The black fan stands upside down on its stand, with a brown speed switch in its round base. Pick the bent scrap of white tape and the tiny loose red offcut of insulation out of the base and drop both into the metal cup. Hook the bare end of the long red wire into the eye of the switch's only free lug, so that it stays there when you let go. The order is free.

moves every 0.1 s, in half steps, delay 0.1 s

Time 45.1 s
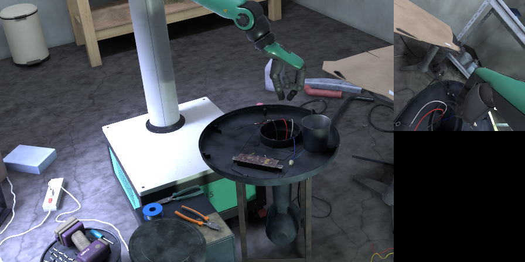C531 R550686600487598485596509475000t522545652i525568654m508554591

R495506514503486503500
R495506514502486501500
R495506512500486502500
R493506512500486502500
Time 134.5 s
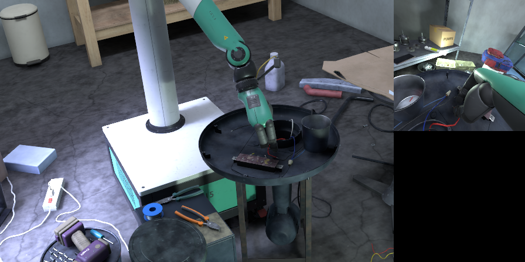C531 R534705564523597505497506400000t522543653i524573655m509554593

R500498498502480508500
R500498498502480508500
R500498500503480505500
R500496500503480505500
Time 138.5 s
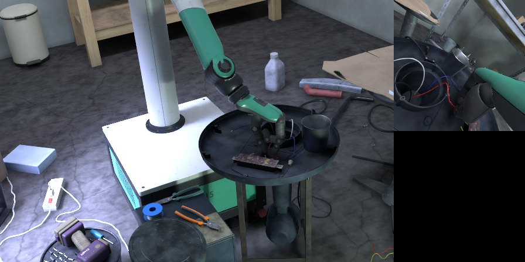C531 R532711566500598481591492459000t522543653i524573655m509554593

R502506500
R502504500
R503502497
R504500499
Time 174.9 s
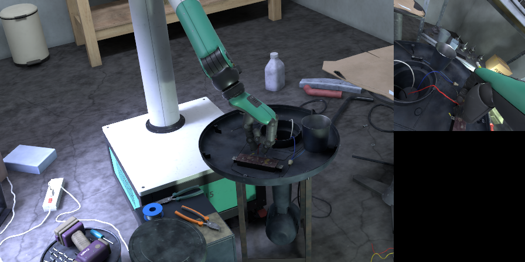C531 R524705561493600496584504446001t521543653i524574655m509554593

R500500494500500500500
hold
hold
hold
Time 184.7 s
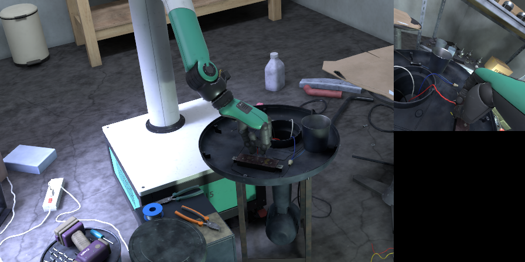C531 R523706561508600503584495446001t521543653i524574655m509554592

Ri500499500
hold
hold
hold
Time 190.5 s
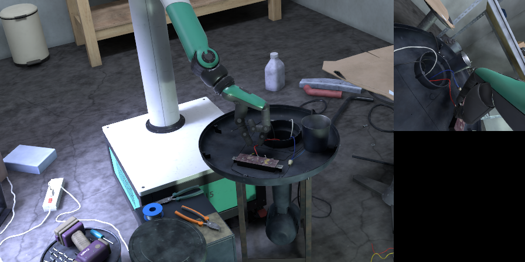C531 R522704569498591459597491476001t521542653i524574655m509554593

R500506498
R500506498
R500504498
R500504498
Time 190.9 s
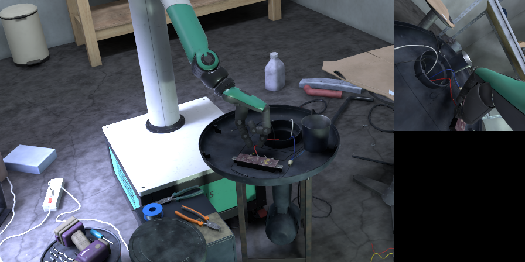C531 R522705569498591459597491476001t521542653i524574655m509554593

R500504498
R500504498
R501504496
R500504498499500502500
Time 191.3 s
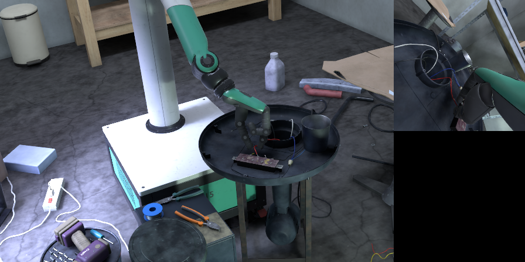C531 R522706568498591459597491476001t521542653i524574655m509554593

R500504500
R500504500
hold
R500502500
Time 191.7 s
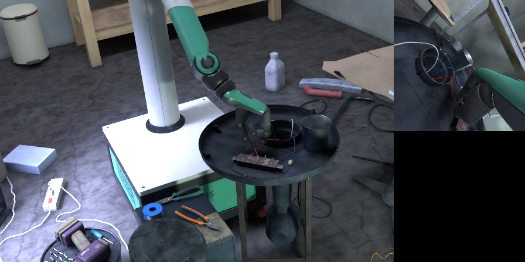C531 R522707568497591459597492476001t521542653i524574655m509554593

R500502500
hold
hold
Rt500501500i500498500
Rt500504500i501495500
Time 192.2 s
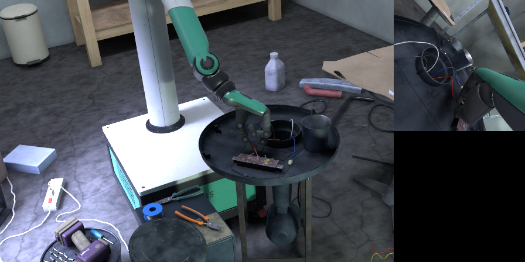C531 R522708568497591459597492476001t521542653i524574655m509554593

hold
Rt500504500i501495500
Rt500503500i500495500
Rt500503500i500495500
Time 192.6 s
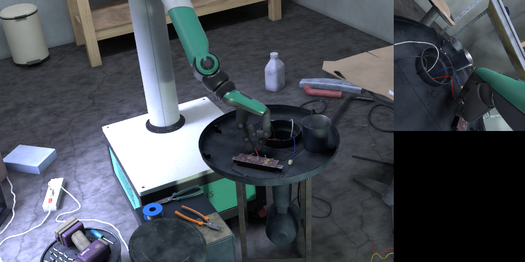C531 R522708568497591459597492476000t522546653i525568655m509554593

Rt500504500i500497499
Rt500505500i500500499
Rt500506500
Rt500506500
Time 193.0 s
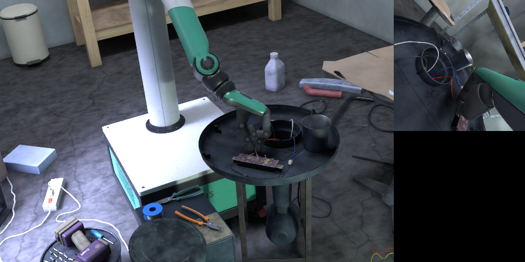C531 R522708568497591459597492476000t521549654i524569655m509554593

Rt500506500i500499500
Rt501504498i501494498m500500499
Rt501504498i501492498m500500496
Rt501505498
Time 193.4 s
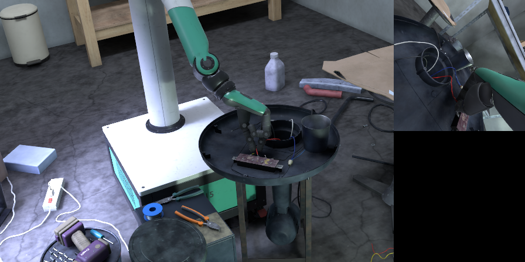C531 R522708568497591459597492476000t521551654i524570655m509554592

Rm500500496
Rm500500497
Rm500500497
hold
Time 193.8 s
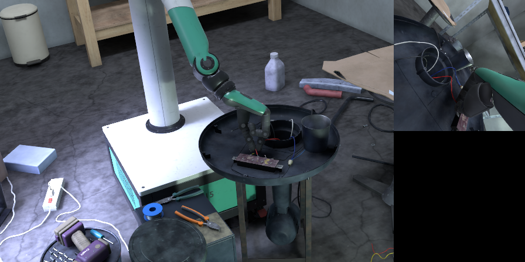C531 R522708568497591459597492476000t521551654i525568655m509554587

R500498500i501494498
R500494500m500500499
R500492500t500507498i501493498m500500498
R500492502
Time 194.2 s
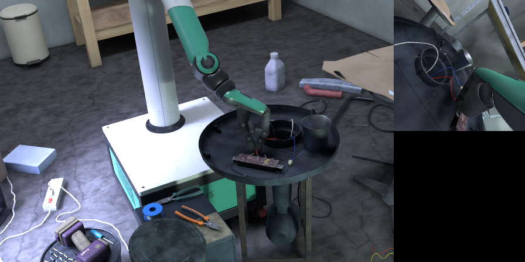C531 R522706568497591459597492476000t521551654i525568655m509554585

Rm500500498
Rt501507498
Ri501493498
Rm500501499
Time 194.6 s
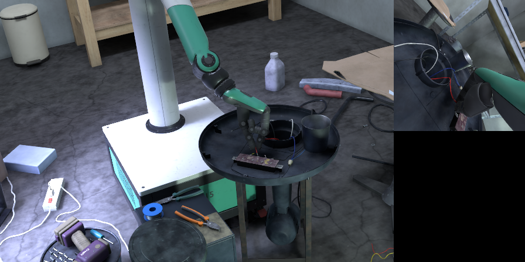C531 R522706568497591459597492476000t521551654i525567655m509554583

Rt501508498
R500498498503502497500i501493498m500500499
R500496498507504494500m500500499
R500492498511508493500
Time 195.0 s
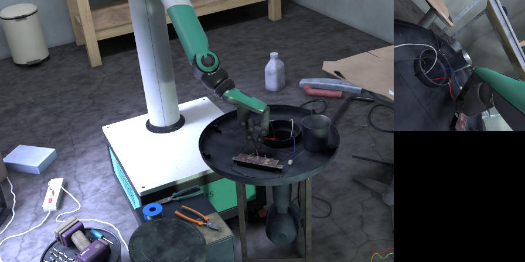C531 R522706568499592461596490474000t521551654i525567655m509555582

R500490498512510491500
R501490496517512487500
R500490492521514486500
R499490490525516485500
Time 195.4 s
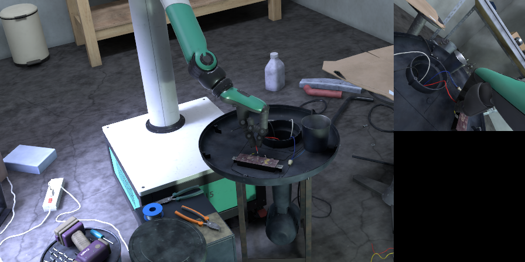C531 R522704568504596473592486464000t521551654i525567655m509555582

R498494492528518487500
R499494490528518489500
R499494490529518491500
R499496488529518493500m500500501
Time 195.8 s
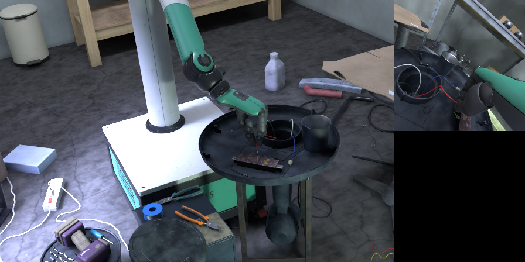C531 R522702566511599493585487449000t521551654i525567655m509555582

R498498490532518494500
R501496487530520495500
R501498489528520497500
R501500489529522499500
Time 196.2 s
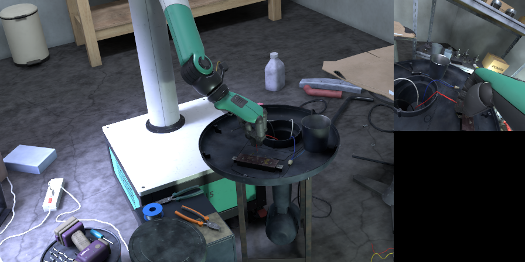C531 R522702565516598514576497435000t521551654i525567655m509555582

R499500490529522501500
R501500487527522501500
R501500489527522501500
R500500492523520502500
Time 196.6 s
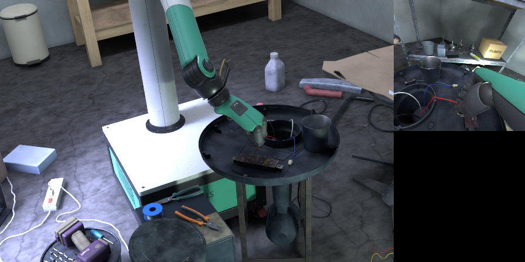C531 R523702563519593532564513424000t521551654i525567655m509555582

R500500494517516504500
R501500496513512503500
R501500496509508502500m500500501
R501500496505504503500
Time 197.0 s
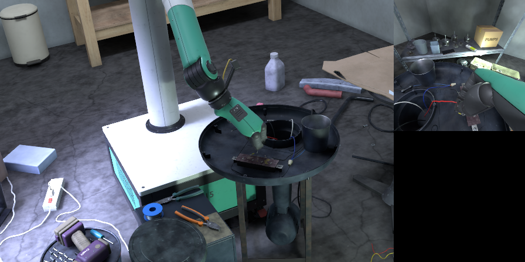C531 R523702563521589540556523420000t521551654i525567655m509555583

Rt501508497
hold
hold
R500500498i501493498
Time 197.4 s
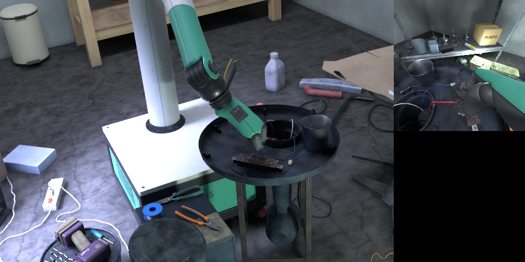C531 R523702563521589541555524420000t521551654i525567655m509555583

R500500494
R500500492
R500500492
R500498494
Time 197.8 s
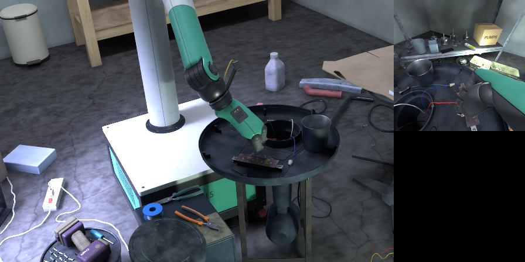C531 R523702561521589541555524420000t521551654i525566655m509555583

hold
hold
hold
R500502500500500494500
R498502499501498489500
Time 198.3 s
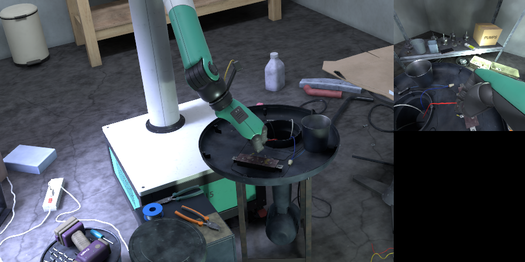C531 R523702561521589541555523420000t521551654i525566655m509555583

R497502497501498489500
R499502496500500492500
R500500498500500494500
hold
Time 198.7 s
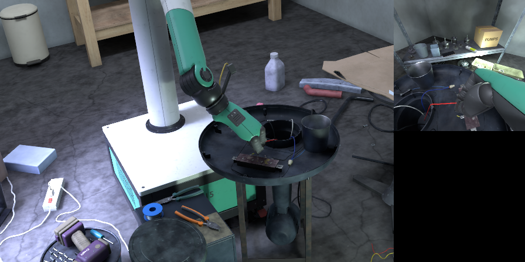C531 R523702561527587541557520420000t521551654i525566655m509555583

R498500500
hold
hold
hold
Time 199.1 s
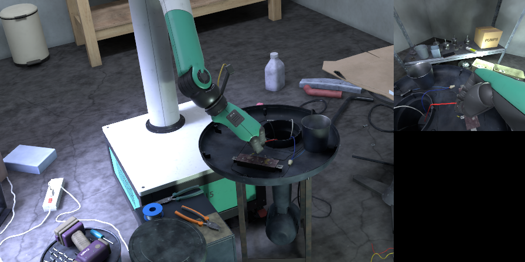C531 R523702561528587542558519421000t521551654i525566655m509555583

R498500499
hold
hold
hold
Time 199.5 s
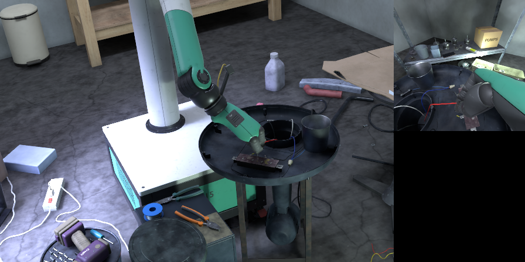C531 R523702560528587542558519421000t521551654i525566655m509555583

R500502498
hold
R500502498
hold
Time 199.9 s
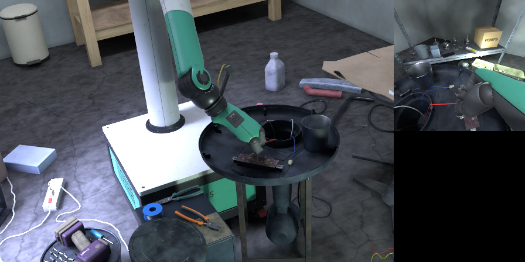C531 R523703560528587542558519421000t521551654i525566655m509555583

hold
hold
R500500500
R500502500
R500502500
